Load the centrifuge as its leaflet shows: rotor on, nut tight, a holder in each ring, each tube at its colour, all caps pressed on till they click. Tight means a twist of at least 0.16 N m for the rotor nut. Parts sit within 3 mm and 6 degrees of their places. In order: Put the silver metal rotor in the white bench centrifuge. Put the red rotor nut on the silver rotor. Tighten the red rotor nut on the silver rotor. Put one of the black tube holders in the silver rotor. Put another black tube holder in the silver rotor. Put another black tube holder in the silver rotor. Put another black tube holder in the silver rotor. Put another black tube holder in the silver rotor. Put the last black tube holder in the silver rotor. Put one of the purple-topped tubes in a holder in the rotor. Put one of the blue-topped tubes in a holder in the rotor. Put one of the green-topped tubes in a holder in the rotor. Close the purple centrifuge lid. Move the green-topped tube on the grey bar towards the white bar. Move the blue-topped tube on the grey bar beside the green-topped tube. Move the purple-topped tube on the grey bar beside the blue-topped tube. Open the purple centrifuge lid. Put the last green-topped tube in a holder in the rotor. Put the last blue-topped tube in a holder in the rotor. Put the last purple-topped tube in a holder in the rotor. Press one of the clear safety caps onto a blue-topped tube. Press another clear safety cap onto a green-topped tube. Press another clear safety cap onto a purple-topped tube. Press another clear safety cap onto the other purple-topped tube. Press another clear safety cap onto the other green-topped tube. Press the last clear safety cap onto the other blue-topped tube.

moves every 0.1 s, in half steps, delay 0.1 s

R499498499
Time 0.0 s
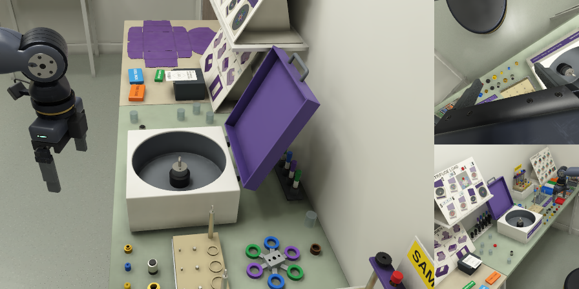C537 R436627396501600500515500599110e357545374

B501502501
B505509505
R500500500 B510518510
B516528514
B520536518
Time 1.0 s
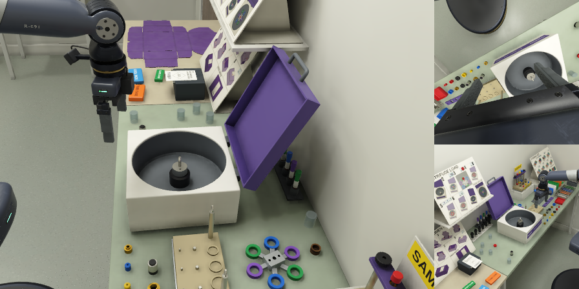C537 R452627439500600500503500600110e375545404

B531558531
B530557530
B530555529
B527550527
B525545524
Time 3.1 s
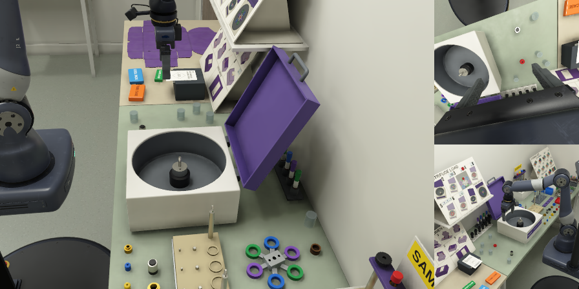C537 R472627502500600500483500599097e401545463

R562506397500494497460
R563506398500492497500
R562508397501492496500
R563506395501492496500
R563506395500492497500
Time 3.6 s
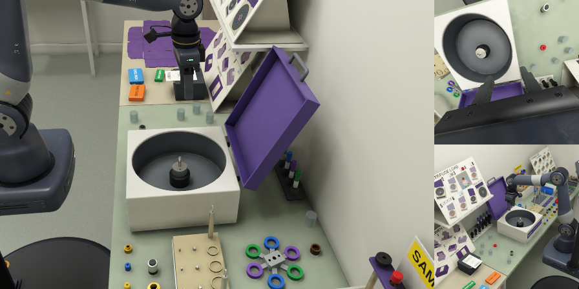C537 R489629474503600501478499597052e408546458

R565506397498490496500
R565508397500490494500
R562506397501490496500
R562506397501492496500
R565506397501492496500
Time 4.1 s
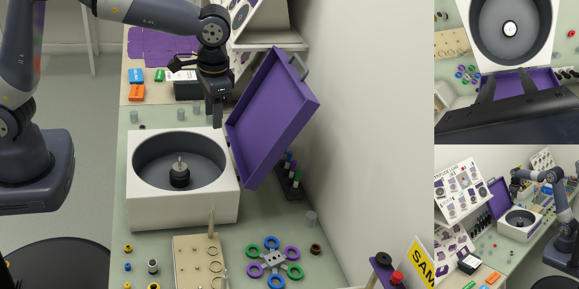C537 R507631446506600503469499595048e421551449

R565508397500490494500
R563512398498490496500
R563518398500490497500
R562532405501492496500
R562548411501492496500
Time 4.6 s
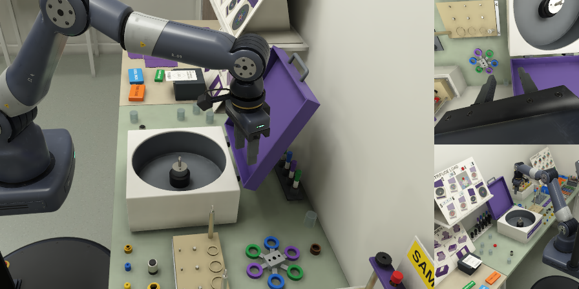C537 R524635417508600504460500592048e438564437

R555566428501492496500
R548586441501492496500
R541600461500494497500
R532610477500494497500
R521600495
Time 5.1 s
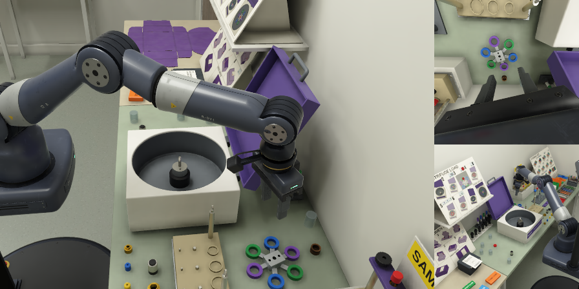C537 R539655398510599506454499589048e454586425

R511586502500496497500
R506562505
R503536503
R501514501
hold
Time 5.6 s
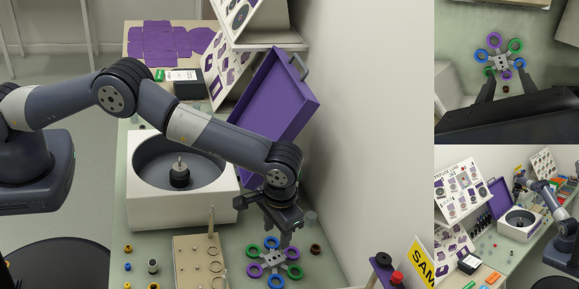C537 R543676398512599507451500587048e459596423

R499498501
hold
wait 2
R497496500
R496496502
hold
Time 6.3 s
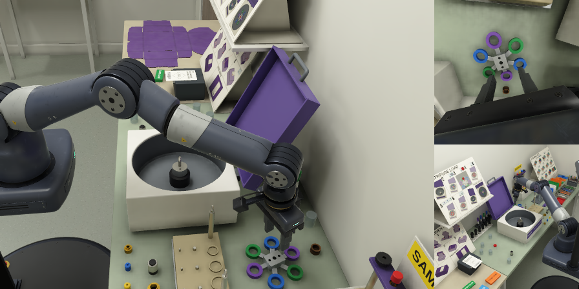C537 R543677398512599507451500587048e459597423

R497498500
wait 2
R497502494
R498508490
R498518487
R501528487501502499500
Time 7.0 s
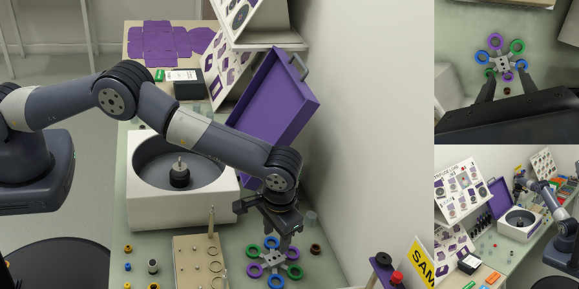C537 R542678397512599507451500587048e459597423

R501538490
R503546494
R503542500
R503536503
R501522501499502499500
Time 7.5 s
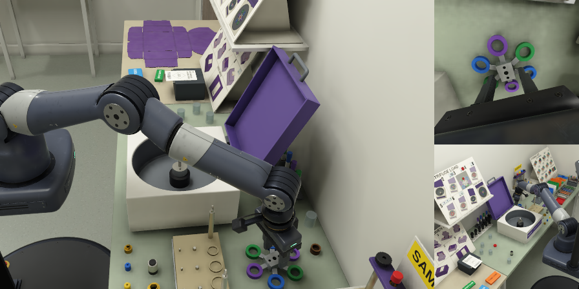C537 R543689395512599507452499588048e461604421

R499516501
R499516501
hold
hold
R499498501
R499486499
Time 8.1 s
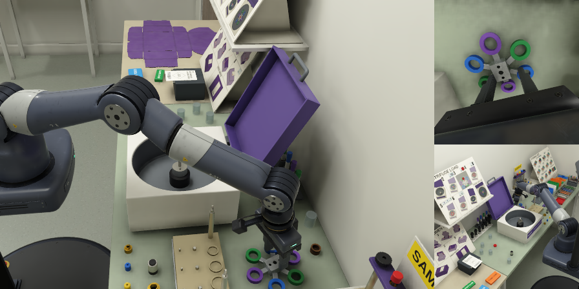C537 R544690395513599505453502588047e462605421

R497486489
R495494482
R497506486
R498510496
R499510501
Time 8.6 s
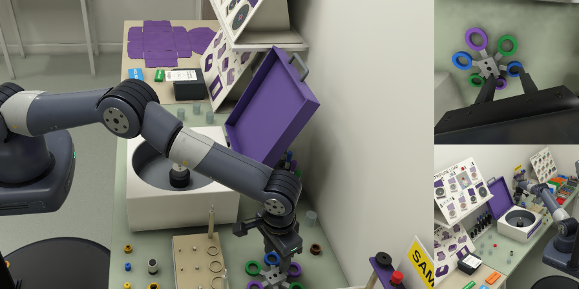C537 R544689392512599507453500588048e461606419

R499510501
R499514501
hold
R499516501
hold
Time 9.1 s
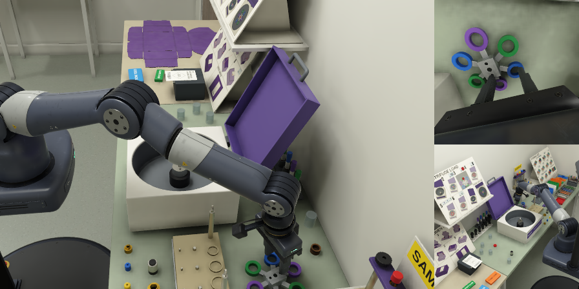C537 R544690392513599506453501588047e461606419

hold
R499494501
R497474497
R495464482503498500500
R491470465501496499500
R490486458
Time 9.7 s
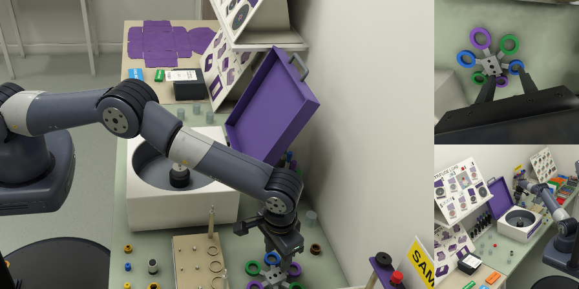C537 R543686390513599507452500588048e461605419

R490494464500498500500
R493498480
hold
hold
hold
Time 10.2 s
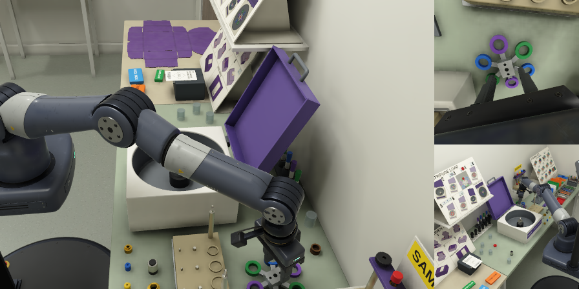C537 R542684383513599507451500587048e460608415

R499506501
R501514501
R503526503
R503532503500502500500
R502528504
R500514503
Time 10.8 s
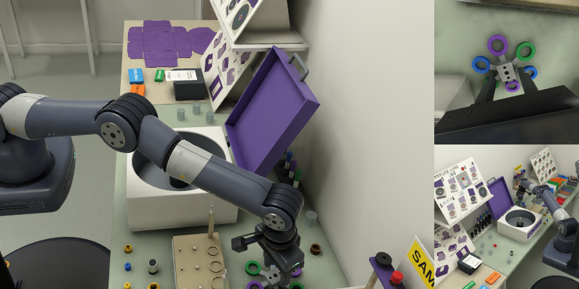C537 R543690383512599507451500587048e461612415

R499504501
hold
hold
hold
R497498500500500500474
hold
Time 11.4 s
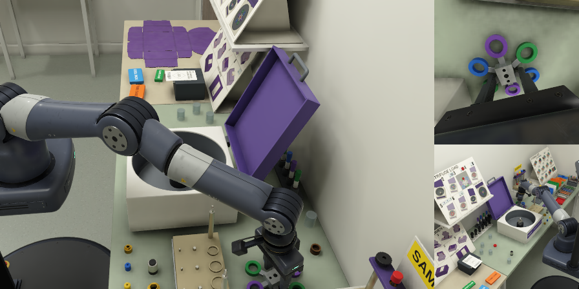C537 R543692384512599507451500587048e461613415

hold
R500498500
hold
hold
hold
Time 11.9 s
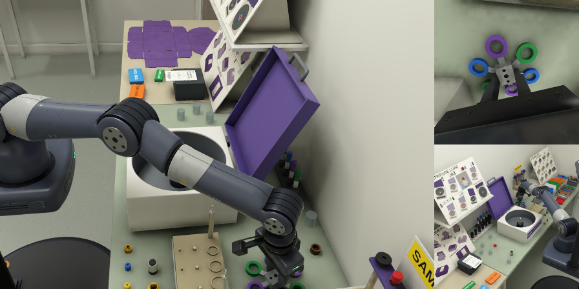C537 R543692384512599507451500587032e461613415

hold
R497482500500498500500
R497460500500496500500
R497426500500490500500
R499398501500486500500
R497378503500480500500
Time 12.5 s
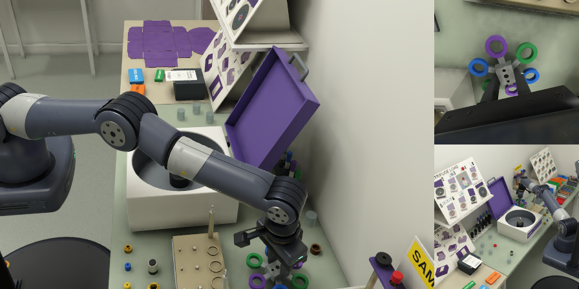C537 R543681384512599508447500585032e461610415

R492378509500476500500
R482378519500474500500
R472382531500472500500
R457392547500468500500
R446408562500468500500
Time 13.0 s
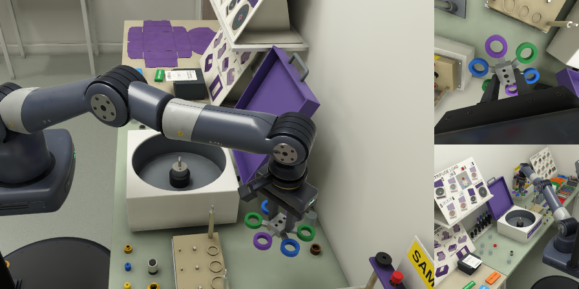C537 R539649389509599510428500569032e457597417

R435422574500466500500
R427436583500464500500
R422452589500464500500
R419464591501466501500
R418472590501466501500
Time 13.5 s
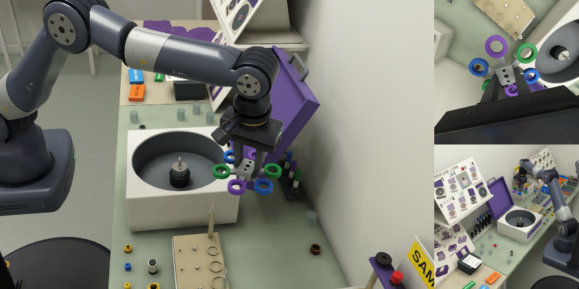C537 R520632410506599512409501542032e439567430

R416474592501464501500
R418476593500466500500
R418484593500468500500
R419502591501468501500
R425524586501470501500
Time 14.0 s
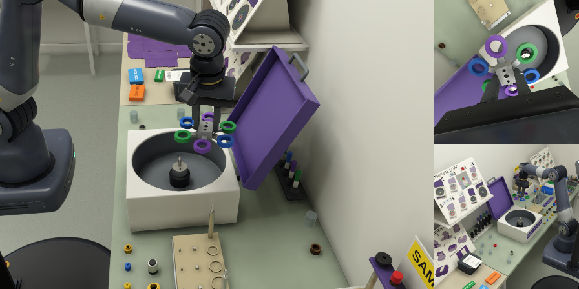C537 R498626436502599514401501511032e418550444

R435556574501474501500
R447582558500476500500
R468592535500482500500
R484584518501486501500
R495562506501490501500
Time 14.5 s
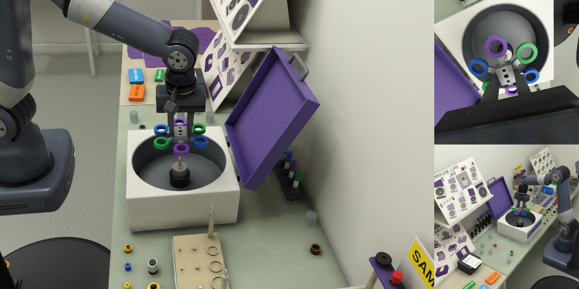C537 R485646452499599514401500489032e410547450

R497536500
R497516500
hold
hold
hold
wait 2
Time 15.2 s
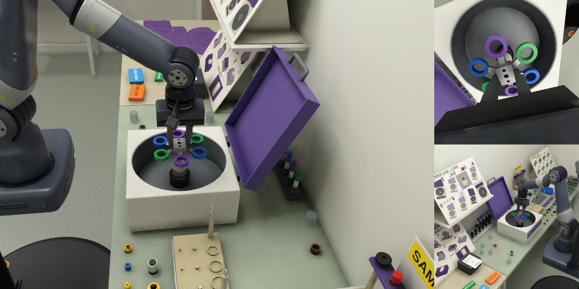C537 R484653453498599514401500485032e415549450

R500498497
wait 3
R500500500
R500504500
R500508503
R499510501
